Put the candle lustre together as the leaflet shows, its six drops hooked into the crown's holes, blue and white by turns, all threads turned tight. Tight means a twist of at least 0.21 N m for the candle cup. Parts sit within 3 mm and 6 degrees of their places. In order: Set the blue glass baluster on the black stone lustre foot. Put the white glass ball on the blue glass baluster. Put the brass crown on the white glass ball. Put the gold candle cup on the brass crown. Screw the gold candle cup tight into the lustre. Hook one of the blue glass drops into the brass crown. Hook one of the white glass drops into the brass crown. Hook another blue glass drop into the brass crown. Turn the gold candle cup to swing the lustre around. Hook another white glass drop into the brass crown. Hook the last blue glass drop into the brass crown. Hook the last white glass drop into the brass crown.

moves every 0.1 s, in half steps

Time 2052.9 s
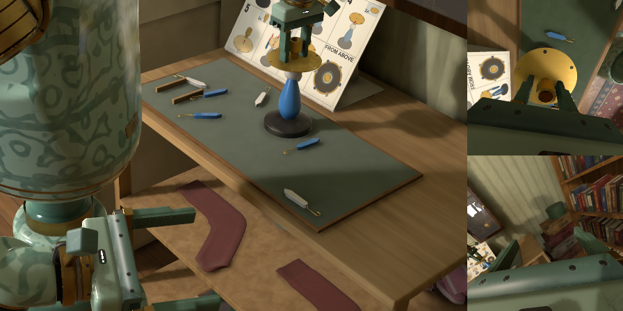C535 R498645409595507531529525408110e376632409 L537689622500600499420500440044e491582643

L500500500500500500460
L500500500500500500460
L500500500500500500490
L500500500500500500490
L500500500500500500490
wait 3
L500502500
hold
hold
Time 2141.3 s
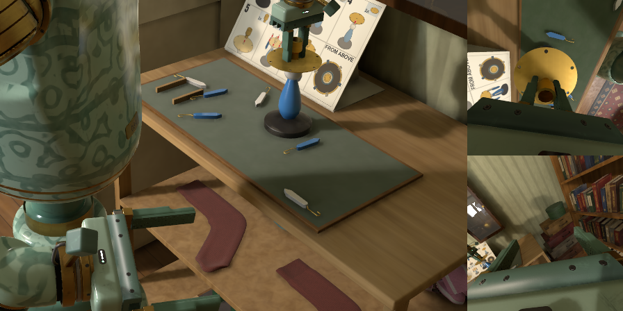C535 R498645409595507531529525408110e376633409 L537689621500600499420500440030e491582642

hold
L500500500
hold
L498500500500500500460
L498500500500500500460
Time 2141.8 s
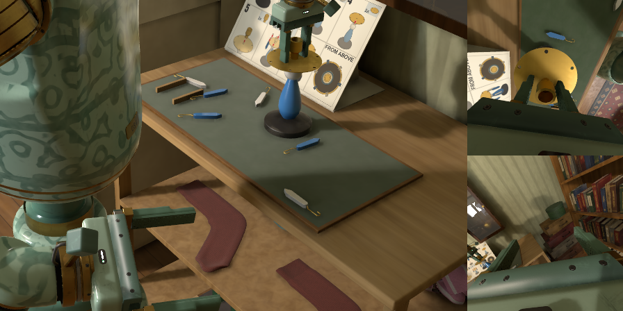C535 R498645409595507531529525408110e376633409 L537689621500600499420500440036e491582642

L500500500500500500464
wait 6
L500502500
hold
hold
L500502500500500500515
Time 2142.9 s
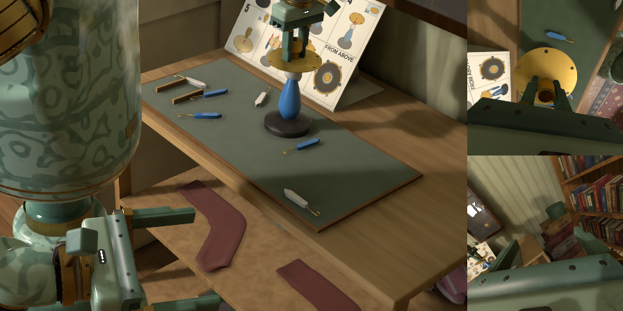C535 R498645409595507531529525408110e376633409 L537689621500600499420500440029e491582642

hold
L498500500
hold
hold
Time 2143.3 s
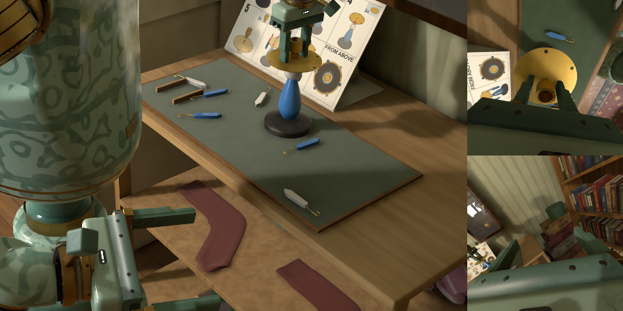C535 R498645409595507531529525408110e376633409 L537689621500600499420500440044e491581642

hold
L500500500500500500460
L500500500500500500460
L500500500500500500461
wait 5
L500502500
hold
